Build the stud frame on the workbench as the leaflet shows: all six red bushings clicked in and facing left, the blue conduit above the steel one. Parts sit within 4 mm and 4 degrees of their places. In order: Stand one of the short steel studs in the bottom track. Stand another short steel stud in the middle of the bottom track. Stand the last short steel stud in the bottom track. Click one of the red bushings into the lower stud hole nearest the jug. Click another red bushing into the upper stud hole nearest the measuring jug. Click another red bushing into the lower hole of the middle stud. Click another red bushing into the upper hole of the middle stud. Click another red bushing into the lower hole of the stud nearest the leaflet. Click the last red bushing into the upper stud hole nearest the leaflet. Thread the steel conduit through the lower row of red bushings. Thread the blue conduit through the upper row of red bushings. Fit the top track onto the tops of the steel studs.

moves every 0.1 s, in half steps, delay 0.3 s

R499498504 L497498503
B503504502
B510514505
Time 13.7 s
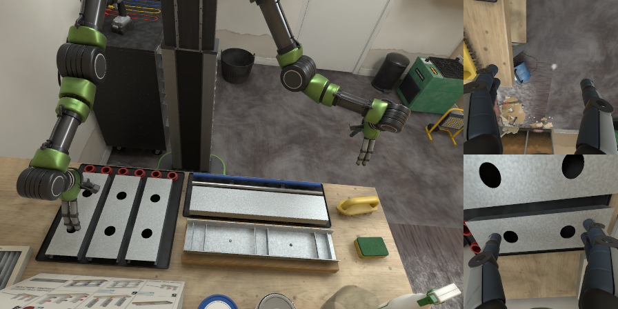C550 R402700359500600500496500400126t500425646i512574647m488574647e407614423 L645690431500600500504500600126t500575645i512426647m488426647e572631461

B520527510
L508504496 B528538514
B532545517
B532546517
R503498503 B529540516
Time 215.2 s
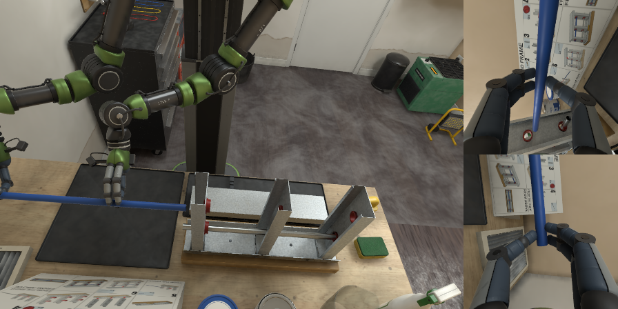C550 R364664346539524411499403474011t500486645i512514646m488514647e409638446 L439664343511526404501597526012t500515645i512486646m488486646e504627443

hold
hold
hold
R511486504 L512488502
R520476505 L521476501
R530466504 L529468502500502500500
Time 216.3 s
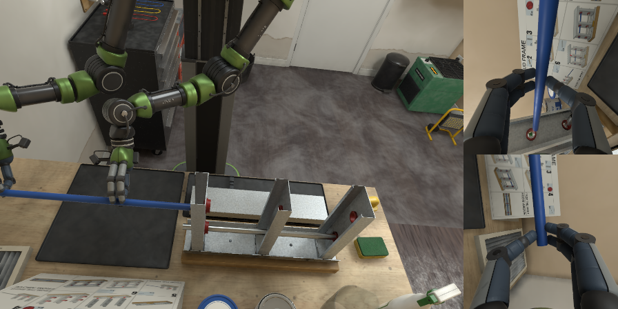C550 R369660346539524411499403474011t500486645i512514646m488514647e412640448 L444660343510526404501597526012t500515645i512486646m488486646e508631445

R549498500 L551498501
R557496501 L557498501
R566498500 L566496500
R574496501 L574496501
R578498500 L578496500
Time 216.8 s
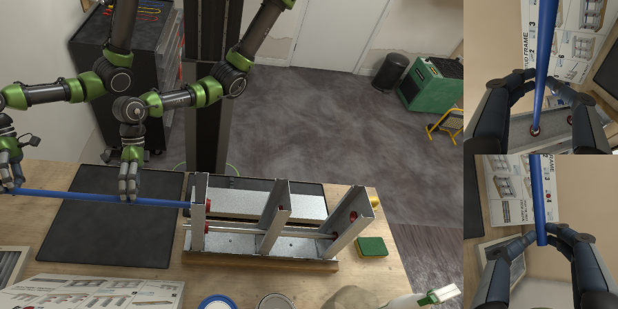C550 R377659346539524411499404474011t500486645i512514646m488514647e417642451 L452658343510526404501597526012t500515645i512486646m488486646e514635447

R580498501 L580498501
R581498499 L580500501
R580498501 L580500501
R578498500 L581498499
R577500499 L577498499t500483493m500515494
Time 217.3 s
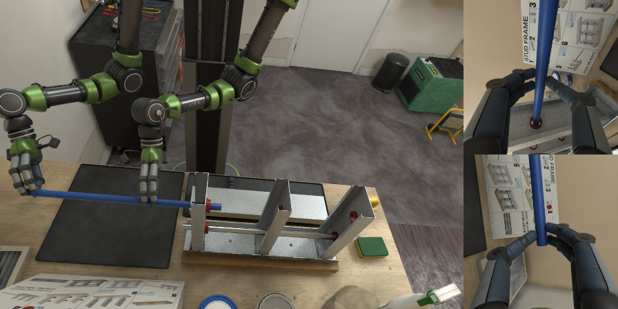C550 R391659345539524411499404474011t500486645i512514646m488514647e426645455 L466658343510526404501597526012t500515645i512486646m488486646e524640451

R557506501499500497500 L557502501499500497500
R534514501 L534506501
R512514502 L512506502
R504510501499500497500 L504504501499498497500
hold
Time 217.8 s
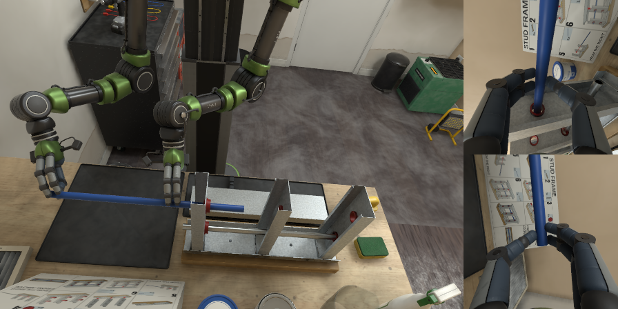C550 R404659345539523411498403474011t500486645i512514646m488514647e431646460 L480659342510526404502597526012t500515645i512486646m488486646e531643455

R501500503 L501500503
L503500503500500500500
hold
hold
hold
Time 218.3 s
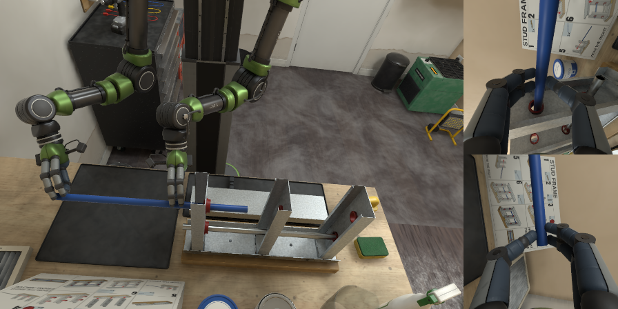C550 R405661345539522411497403474011t500486645i512514646m488514647e432646460 L480659342511525404503597525012t500515645i512486646m488486646e531643455

hold
R499496502
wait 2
Lt500491497i500508497m500508497
Lt500501500i500501500m500501500
Lt500502500i500499500m500499500
Lt500503500i500498500m500498500
Lt500503500i500497500m500497500
Lt500508500i500492500m500492500
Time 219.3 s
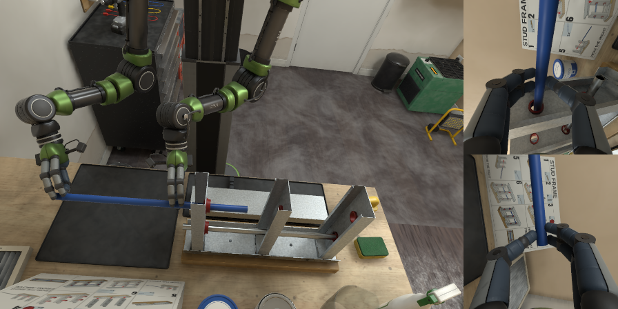C550 R405661345539522411497403474011t500486645i512514646m488514647e431646460 L480659342511525404503597526014t500516645i512484647m488485647e531643455

Lt500513500i500485499m500484499
Li500488500m500487500
Lt500508500m500492500
hold
R503498503 Li500499500
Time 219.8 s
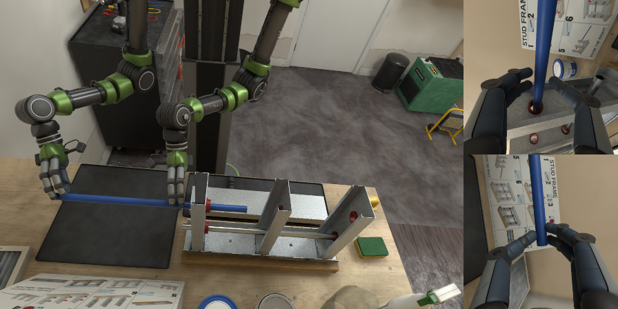C550 R405661345539522411497403474011t500486645i512514646m488514647e431646460 L480660342511525404503597526036t500526645i512474647m488474646e531643455

hold
L500492525
L494482566
L490472607
L489464632
L509464626499502502500
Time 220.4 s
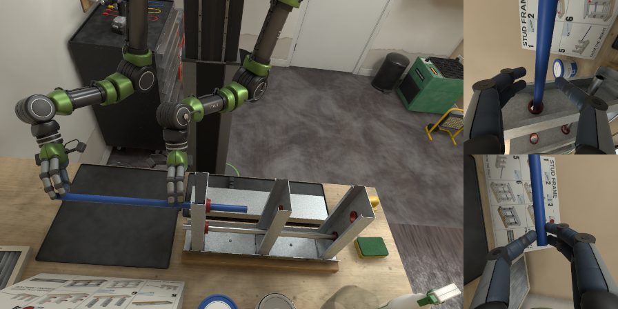C550 R405661345539522411497403474011t500486645i512514646m488514647e432646460 L480659343511525404503597526046t500532645i512469647m488469646e532643456

L541470601499506502500
L581478565501510504500
L620486534500514506500
L638492506499516508500
L636496487499516508500
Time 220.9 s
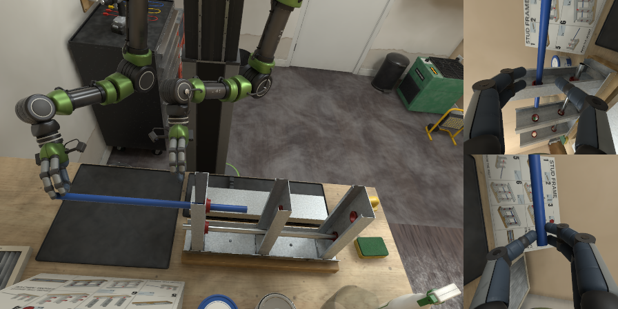C550 R405661345539522411497403474011t500486645i512514646m488514647e432646460 L481653365509525404503597526046t500532645i512469647m488469646e541647469

L608504458500514506500
L566516426
L530526398
L505530385
L494526392
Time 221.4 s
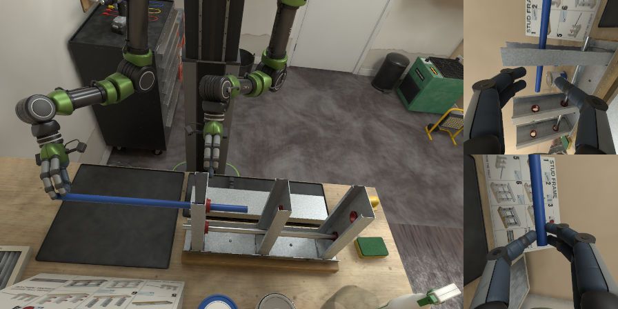C550 R405661345539522411497403474011t500486645i512514646m488514647e431646460 L504653364497526404501597526046t500532645i512469647m488469646e553648479

L489520416
R509496503 L491512448
R521496505500498500500 L494506475
R535496504
R542496502
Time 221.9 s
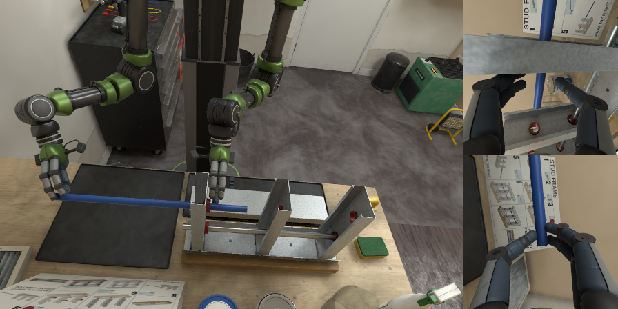C550 R405661345539523411497403474011t500486645i512514646m488514647e431646460 L505658344497526404501597526046t500532645i512469647m488469646e546647467

R538496501
R527498501
hold
R506498502
hold
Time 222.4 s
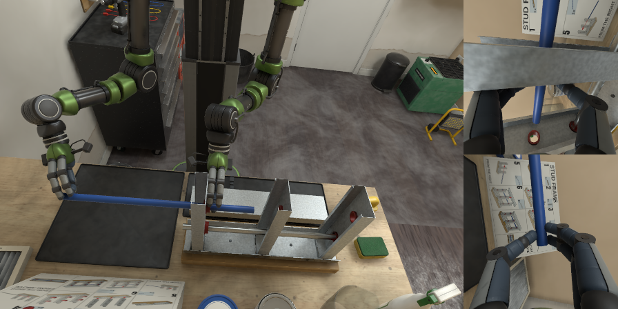C550 R411660345540523411497403474011t500486645i512514646m488514647e434647462 L504659341497526404501597526046t500532645i512469647m488469646e545647465

hold
hold
L501498503
L499498504
hold
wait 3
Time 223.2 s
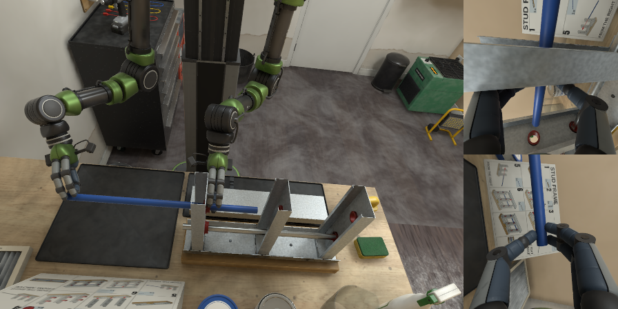C550 R412661345540523411497403474011t500486645i512514646m488514647e434647462 L504659341497526404501597526046t500532645i512469647m488469646e545647465

R519498500
R534498499
R547498498
R554498498
R554500498
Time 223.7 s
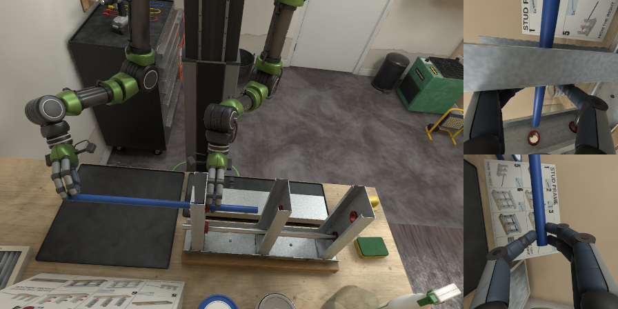C550 R413661345540523411497403474011t500486645i512514646m488514647e434647463 L504659342497526404501597526046t500532645i512469647m488469646e545647465

R551500499500498500500 Li500500499
R547498500
R546498501 L501498503
R551498501
R559498502
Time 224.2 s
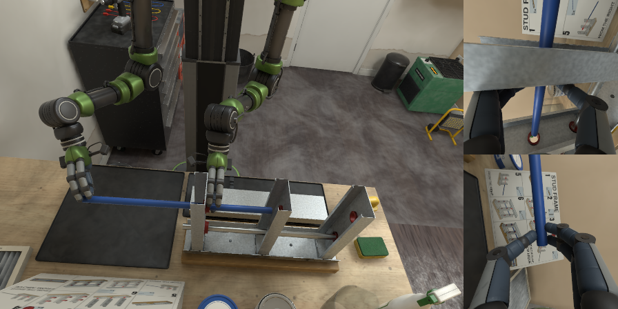C550 R423661344540523411497403474011t500486645i512514646m488514647e437647465 L504659342497526404501597526045t500532645i512469646m488469646e545647465

R568496501
R572496500
R576498501 Li500500501
R578498502
R578498500 L501498503
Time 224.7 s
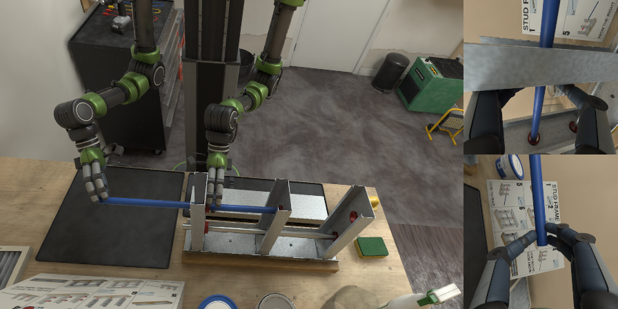C550 R434660343540523411497403474011t500486645i512514646m488514647e439648468 L504658342497526404501597526045t500532645i512469646m488469646e545647465

R580496501
R580496501
R580496501
R578498500
R574498501
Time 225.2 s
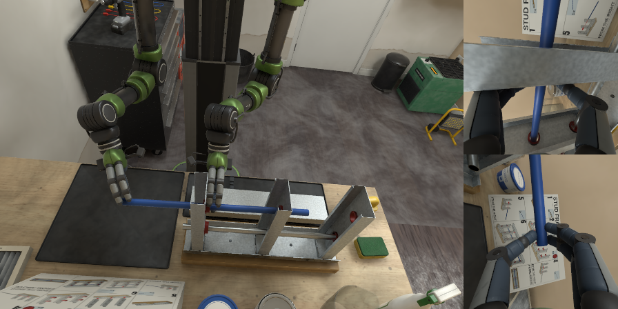C550 R449660343540523411497404474011t500486645i512514646m488514647e441648471 L504658342497526404501597526046t500532645i512469647m488469646e545647465

R554498502
L501496509
L506488544
L508476586t500497500i500504500m500504500
L513468619t500496500i500505500m500505500
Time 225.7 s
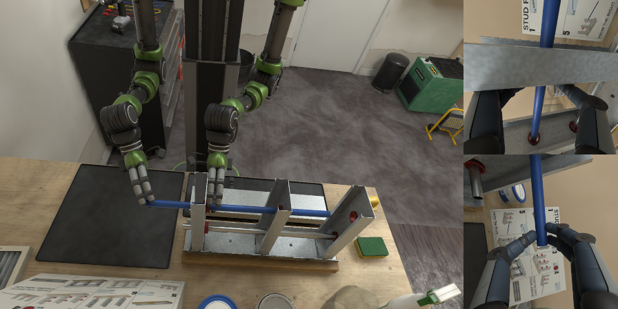C550 R462660343540523411497403474011t500487645i512514646m488514647e441648472 L504658342497526404501597526046t500532645i512469647m488469646e545647465

L520462630t500496500i500505500
L542468615t500496500i500504500m500504500
L569474588t500498500i500502499m500502500
L603484551t500492498i500507498m500506499
L629492524499498497500t500498500i500503500m500502500
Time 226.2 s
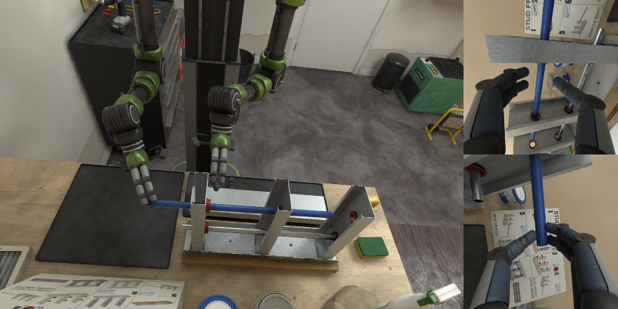C550 R462660343540523411497403474011t500487645i512514646m488514647e441648472 L507653361496526404501597526036t500527645i512474647m488474646e553648480

R502500501 L646496507t500492498i500507499m500507499
L652496501t500502502i500498501m500499501
L655496500t500503501
L653496499i500496501
L644500489m500498500
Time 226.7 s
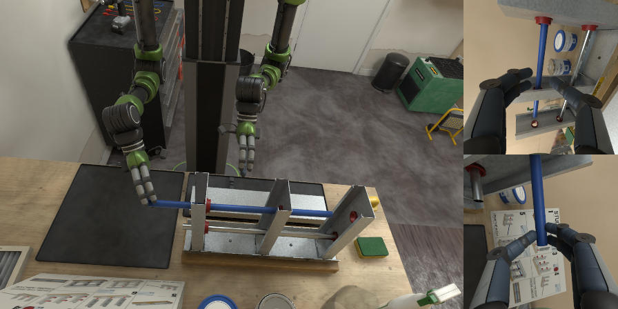C550 R462660343540523411497403474011t500487645i512514646m488514647e441648472 L530651367497526404501597526024t500521644i512480646m488479646e557646494

L626504474499498497500
L588514442
L552522412
L522528391
L506528388
